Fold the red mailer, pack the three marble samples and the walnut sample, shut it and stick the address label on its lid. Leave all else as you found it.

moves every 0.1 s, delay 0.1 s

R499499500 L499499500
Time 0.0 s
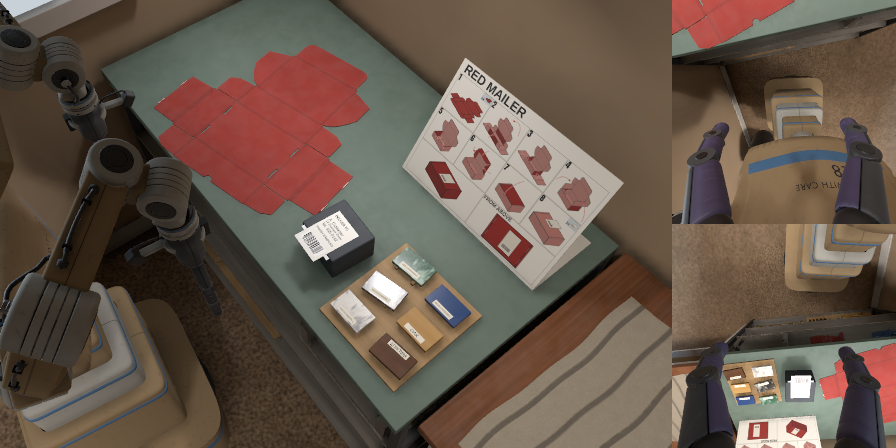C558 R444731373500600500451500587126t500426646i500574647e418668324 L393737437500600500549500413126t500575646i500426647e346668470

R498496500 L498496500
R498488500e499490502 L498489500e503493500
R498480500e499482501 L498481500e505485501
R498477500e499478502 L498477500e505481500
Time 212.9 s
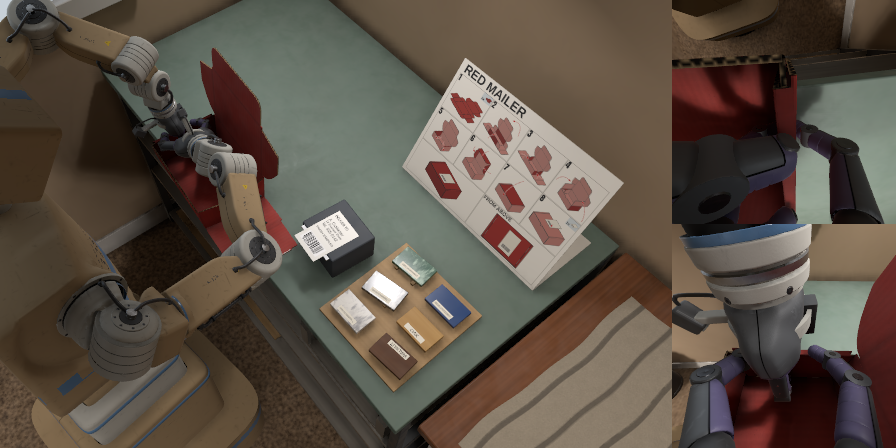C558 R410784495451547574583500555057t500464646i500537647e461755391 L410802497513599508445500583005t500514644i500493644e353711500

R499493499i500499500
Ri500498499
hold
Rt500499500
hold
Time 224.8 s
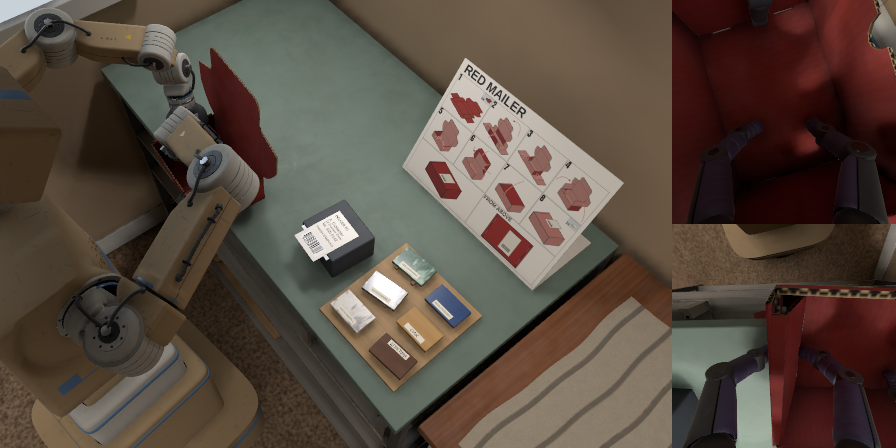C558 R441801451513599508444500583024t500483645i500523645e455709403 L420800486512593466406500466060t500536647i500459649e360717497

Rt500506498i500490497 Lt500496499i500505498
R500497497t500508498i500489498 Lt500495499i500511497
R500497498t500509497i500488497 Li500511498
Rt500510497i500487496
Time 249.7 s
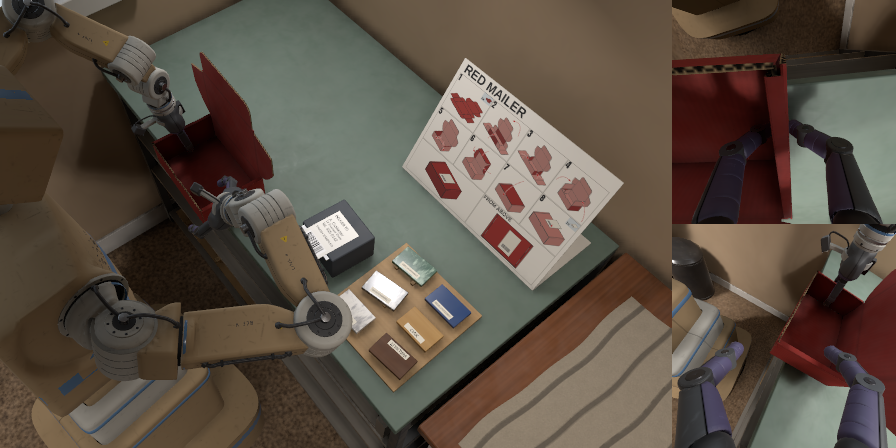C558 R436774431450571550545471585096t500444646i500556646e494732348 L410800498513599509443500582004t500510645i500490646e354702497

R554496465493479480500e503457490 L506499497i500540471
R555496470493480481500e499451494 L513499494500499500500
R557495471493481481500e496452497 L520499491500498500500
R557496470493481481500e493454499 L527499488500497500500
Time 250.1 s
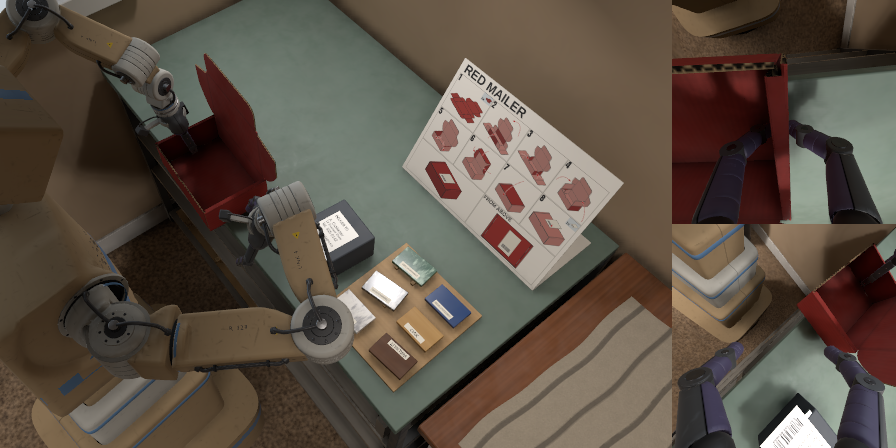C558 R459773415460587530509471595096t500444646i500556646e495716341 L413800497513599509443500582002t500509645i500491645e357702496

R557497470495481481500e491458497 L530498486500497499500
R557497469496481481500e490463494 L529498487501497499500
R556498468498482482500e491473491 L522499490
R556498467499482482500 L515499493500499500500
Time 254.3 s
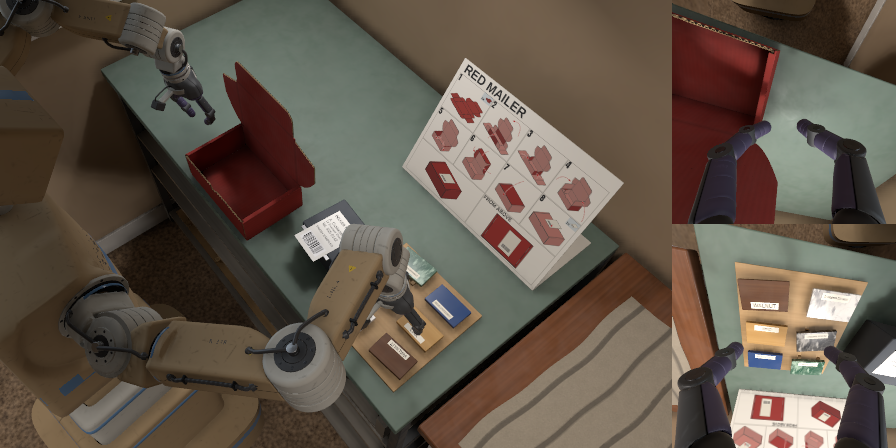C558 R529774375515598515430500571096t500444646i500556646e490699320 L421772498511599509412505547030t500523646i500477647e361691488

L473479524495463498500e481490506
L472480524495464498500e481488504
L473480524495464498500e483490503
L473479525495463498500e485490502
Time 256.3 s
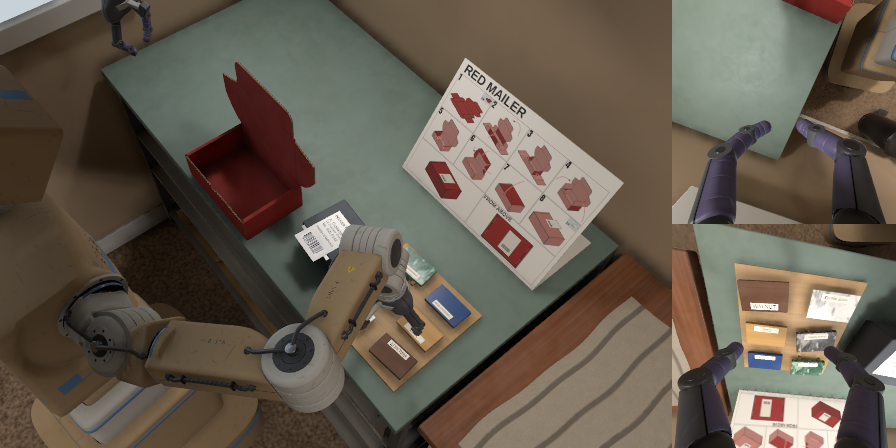C558 R528774375514598515430500571096t500444646i500556646e489699320 L390748528510599502452507413030t500523646i500477647e339679492

B505543481
B505549479
B506551478
B505544481
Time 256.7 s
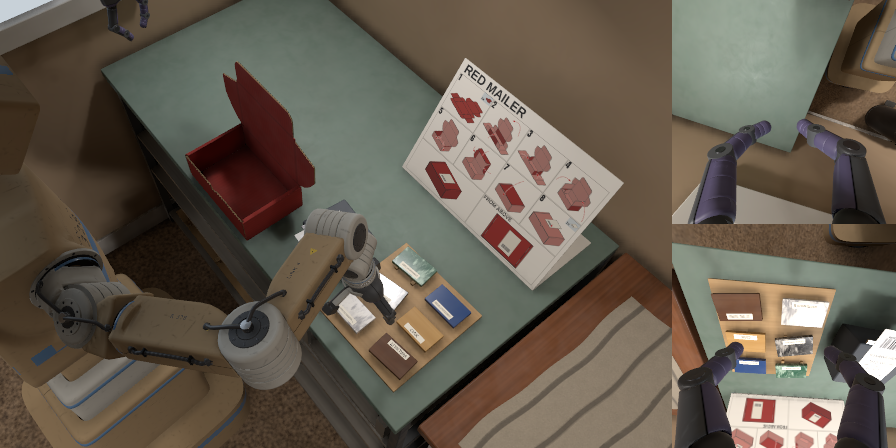C558 R514773382516598514434500575096t500444646i500556646e475699328 L385748543510599501447507415030t500523646i500477647e333679507

B504533486
B502518492
hold
hold
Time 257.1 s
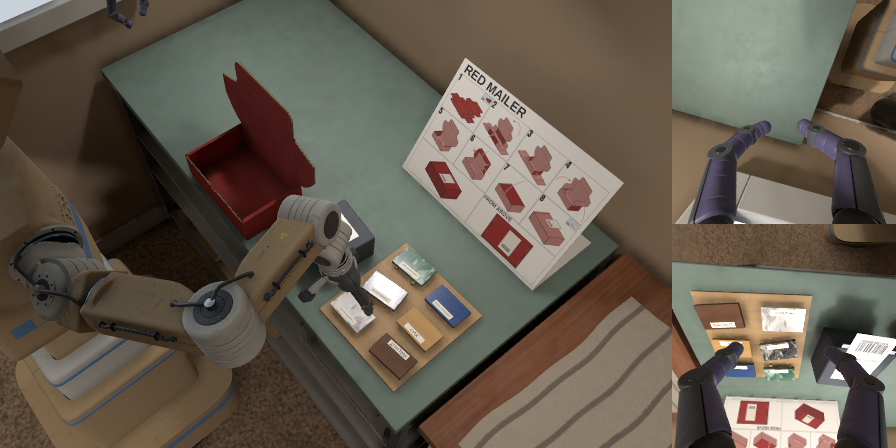C558 R507773386516598513437500578096t500444646i500556646e463699334 L384748551510599501444506417030t500523646i500477647e330678519

hold
hold
hold
hold
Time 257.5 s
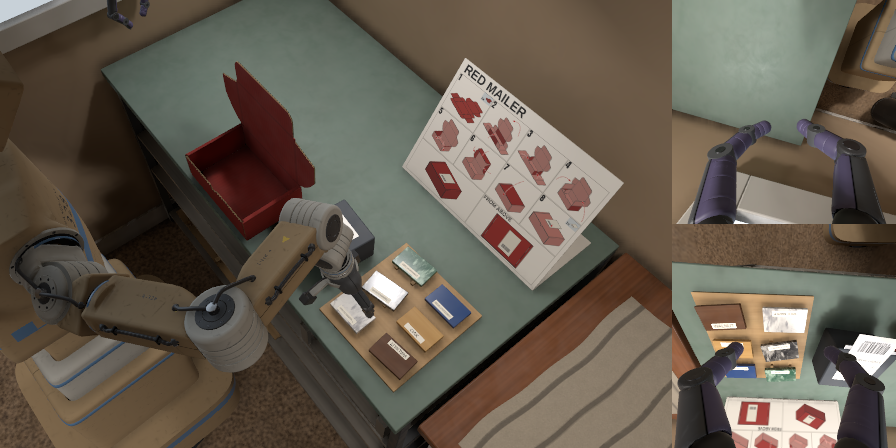C558 R507773385516598513437500578096t500444646i500556646e463699334 L384748550510599501444507417030t500523646i500477647e330679519

hold
R498519500
R497538501
R499535501
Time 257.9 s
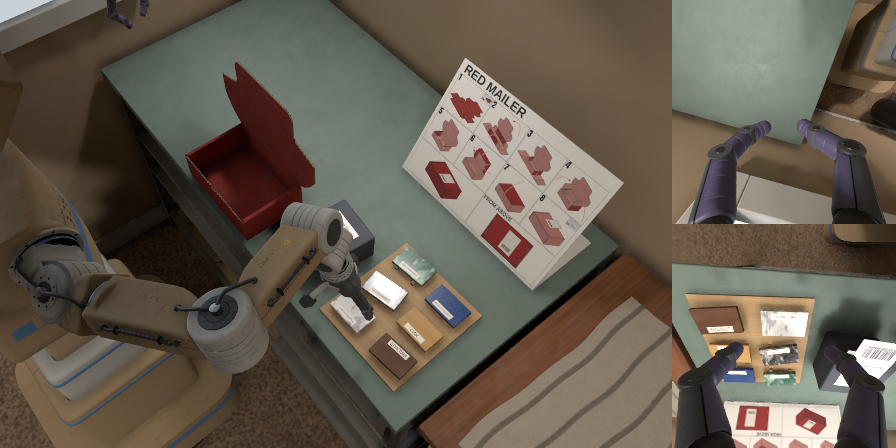C558 R507780385516598513437500577096t500444646i500556646e464700334 L384748550510599501444507417030t500523646i500477647e330678519

R501521502
R500510501
R499502500
hold
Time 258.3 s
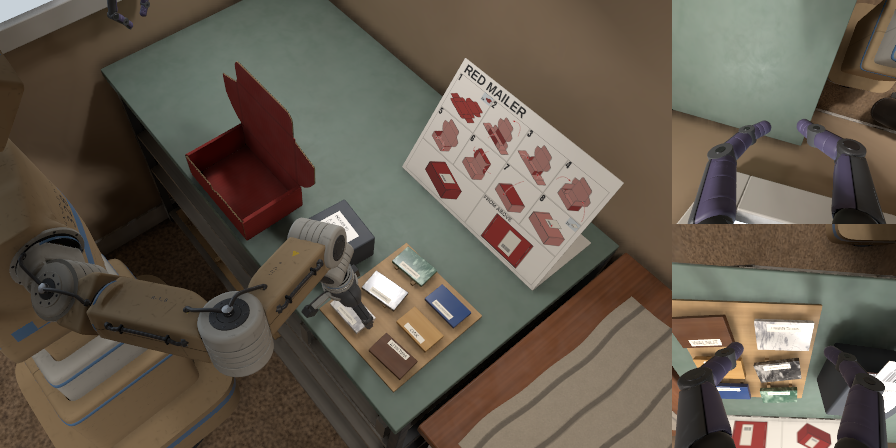C558 R508789385516598513437500578096t500444646i500556646e465705335 L384748550510599501444507417030t500523646i500477647e330679519

hold
R501512502e504511505
R504526504
R504526503
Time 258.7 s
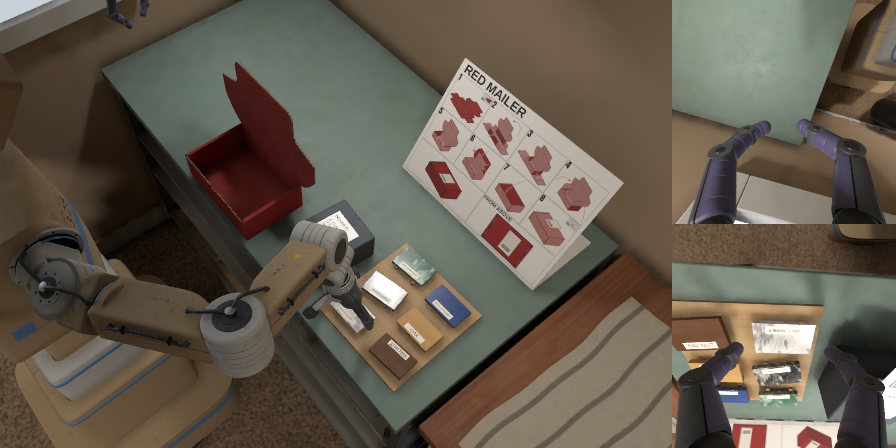C558 R508793386516598513437500578096t500444646i500556646e466707335 L384748550510599501444507417030t500523646i500477647e330679519

R502517502501499499500
R500508501
hold
hold
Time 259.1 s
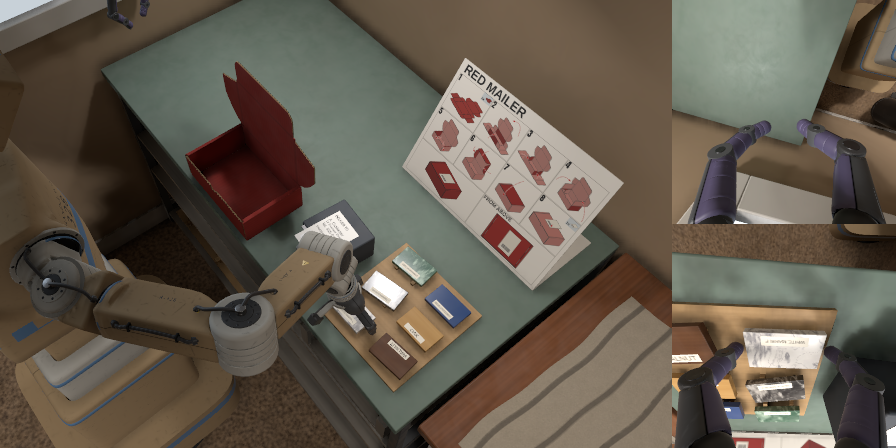C558 R510800387516598514436500577096t500444646i500556646e467712337 L384748550510599501444507417030t500523646i500477647e330679519

hold
Rt500507499i500495500
hold
Rt500505500i500494500
Ri500494500
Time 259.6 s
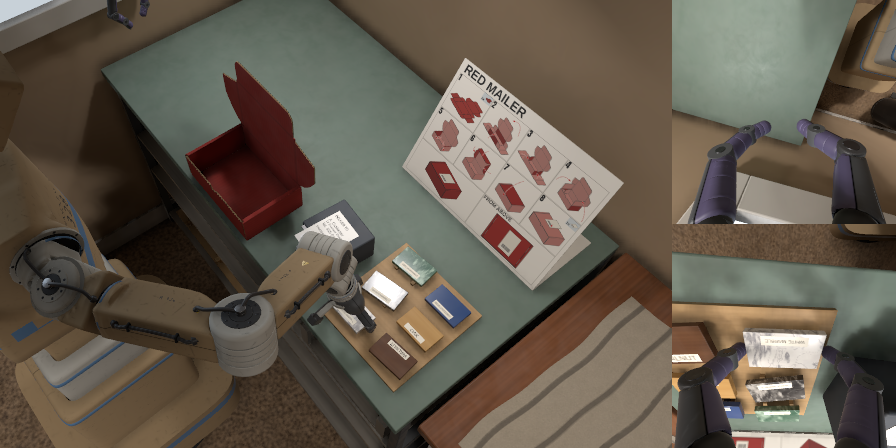C558 R510800387516598514436500577086t500450646i500552646e467712337 L384748550510599501444507417030t500523646i500477647e330679519

Rt500496500i500494500
Rt500497500i500499500
Rt500511500i500480499
Rt500527498i500462493
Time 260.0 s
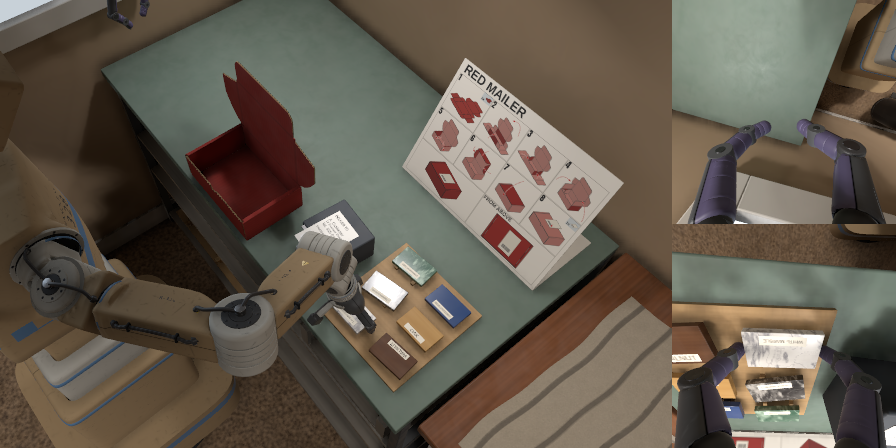C558 R510800387516598514436500577085t500447646i500548646e467712337 L384748550510599501444507417030t500523646i500477647e330679519

Rt500537494i500449485
hold
Rt500539492i500447482
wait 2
R493475504
R486452510501500500500
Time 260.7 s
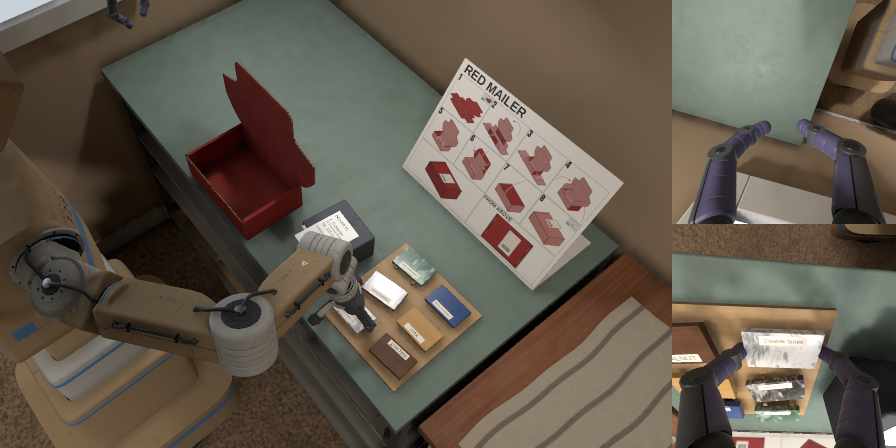C558 R509799387516598514436500577078t500451646i500545646e467710336 L384748550510599501444507417030t500523646i500477647e330679519

R475451520503501500500
R465459529504501500500
R461467536502501499500
R461474540e501474530
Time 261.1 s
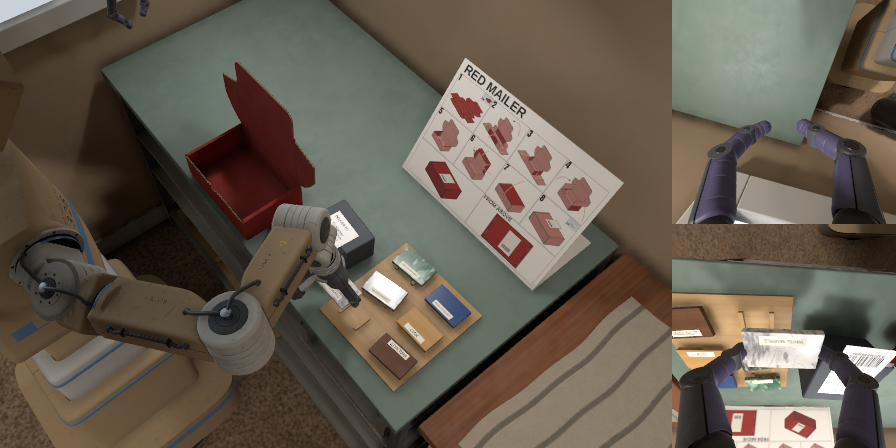C558 R500782395517597518437497578078t500451646i500545646e466705335 L384748550510599501444507417030t500523646i500477647e330679519

R461479545498501500500e500468544
R461482547496502500500e497468555
R462487549497502500500e493473560
R463492549498501500500e490481559
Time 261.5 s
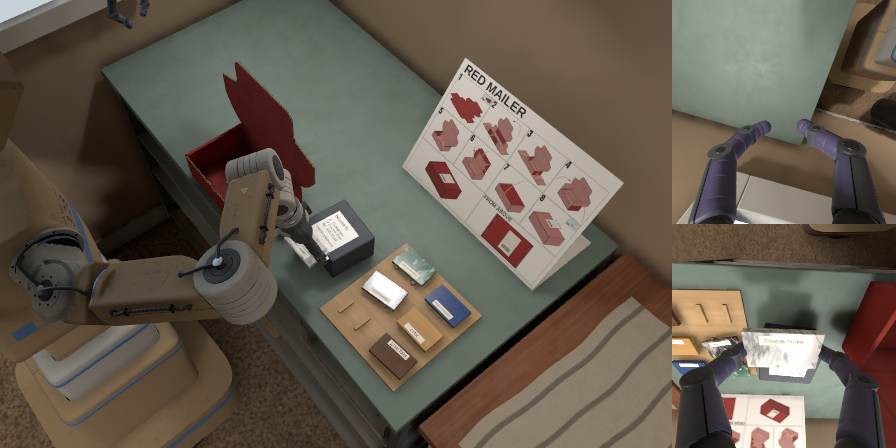C558 R484773414519597515439500579078t500451646i500545646e465693352 L384748550510599501444507417030t500523646i500477647e330678519

R464495549499500500500e488489557
R465498550e486496556
R466500549500499501500e483501554
R466501548501499502500e480503550
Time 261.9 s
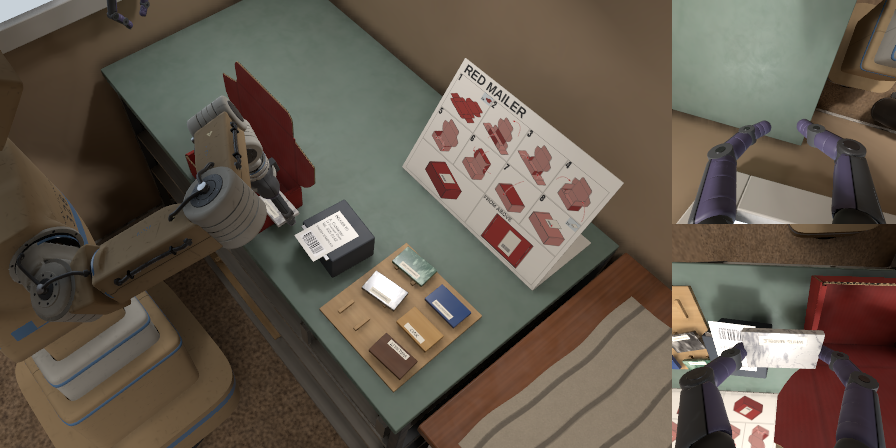C558 R469771436520597512440503580078t500451646i500545646e460687377 L384748550510599501444507417030t500523646i500477647e330678519

R466503549
R467506548501499501500
R472517541
R476531534
